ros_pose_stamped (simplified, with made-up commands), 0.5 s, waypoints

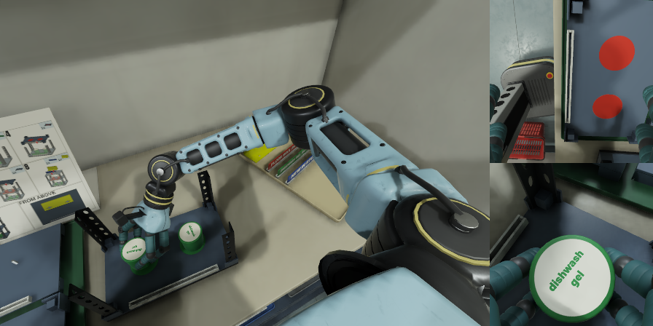R 437 6 918, -16 62 -77, 97 25 0, 43, tips 19 -29 131, 19 30 131, -19 30 131, -19 -29 131. L 333 399 1056, -1 -9 -100, 99 -17 0, 112, tips 19 66 131, 19 -66 131, -19 -66 131, -19 66 131. Base. Head -39 46. Camera 116 -49 1443, 54 -44 -72, -63 -78 0
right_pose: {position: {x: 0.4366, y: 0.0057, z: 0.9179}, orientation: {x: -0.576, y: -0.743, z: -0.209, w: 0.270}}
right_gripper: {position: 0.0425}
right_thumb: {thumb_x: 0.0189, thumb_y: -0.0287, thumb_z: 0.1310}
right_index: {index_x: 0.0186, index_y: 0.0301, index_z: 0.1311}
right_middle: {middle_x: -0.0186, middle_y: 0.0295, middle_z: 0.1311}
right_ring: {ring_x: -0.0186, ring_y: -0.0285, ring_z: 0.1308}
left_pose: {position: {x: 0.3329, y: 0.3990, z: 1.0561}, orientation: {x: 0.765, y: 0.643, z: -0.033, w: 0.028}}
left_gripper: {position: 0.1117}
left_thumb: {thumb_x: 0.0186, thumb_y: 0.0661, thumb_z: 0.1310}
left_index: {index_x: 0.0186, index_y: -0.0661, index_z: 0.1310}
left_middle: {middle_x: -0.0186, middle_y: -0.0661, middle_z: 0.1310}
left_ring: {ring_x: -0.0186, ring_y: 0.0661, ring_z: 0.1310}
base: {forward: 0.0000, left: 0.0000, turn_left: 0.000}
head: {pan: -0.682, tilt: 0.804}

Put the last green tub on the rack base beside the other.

right_pose: {position: {x: 0.4350, y: 0.0056, z: 0.9040}, orientation: {x: -0.575, y: -0.745, z: -0.208, w: 0.267}}
right_gripper: {position: 0.0275}
right_thumb: {thumb_x: 0.0189, thumb_y: -0.0200, thumb_z: 0.1295}
right_index: {index_x: 0.0186, index_y: 0.0151, index_z: 0.1282}
right_middle: {middle_x: -0.0186, middle_y: 0.0153, middle_z: 0.1282}
right_ring: {ring_x: -0.0186, ring_y: -0.0155, ring_z: 0.1279}
left_pose: {position: {x: 0.3329, y: 0.3990, z: 1.0561}, orientation: {x: 0.765, y: 0.643, z: -0.032, w: 0.027}}
